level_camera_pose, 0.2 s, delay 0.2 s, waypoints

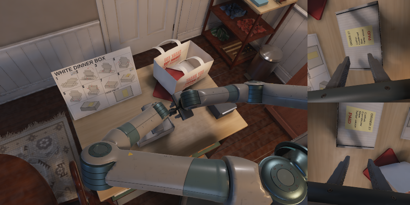R 150 980 526, -11 95 29, -44 -31 84, 50. L 4 979 451, -17 95 26, 43 30 -85, 50. Base. Camera 1106, 3 86 51, 100 -4 0
R537745382489595529456469584050 L501745363483595526543530415050 B500500500

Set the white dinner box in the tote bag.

R537749381 L501749363483595526543530415050
